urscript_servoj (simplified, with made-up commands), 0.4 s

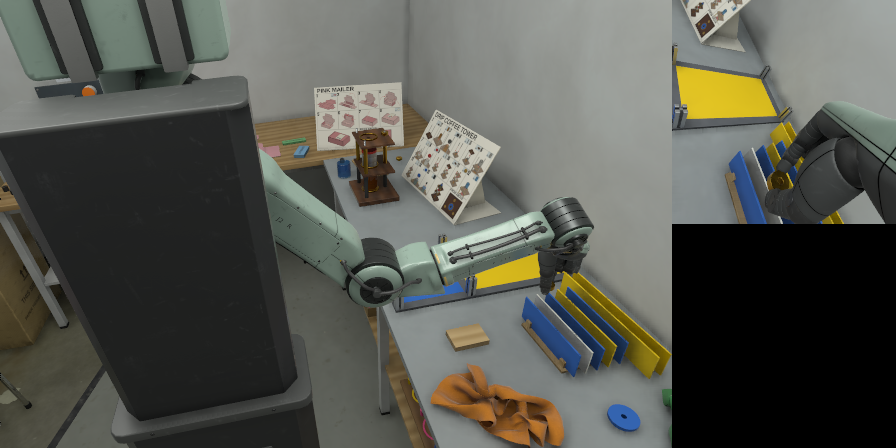R joints 96 36 72 27 -82 -46, 116 -680 211, 0 0 -100, 68 -73 0, 12, tips 20 34 149, 21 75 150, 8 54 76, -14 52 68. Torso joints 726. Base. Camera -558 -130 885, 83 -11 -54, -18 -98 -7
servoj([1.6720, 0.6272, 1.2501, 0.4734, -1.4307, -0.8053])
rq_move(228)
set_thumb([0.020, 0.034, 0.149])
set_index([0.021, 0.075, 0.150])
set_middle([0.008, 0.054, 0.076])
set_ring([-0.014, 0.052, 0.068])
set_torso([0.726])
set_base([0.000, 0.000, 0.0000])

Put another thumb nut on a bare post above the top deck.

servoj([1.6705, 0.6270, 1.2512, 0.4715, -1.4308, -0.8040])
rq_move(255)
set_thumb([0.020, 0.046, 0.146])
set_index([0.023, 0.064, 0.146])
set_base([0.068, 0.000, -0.0001])
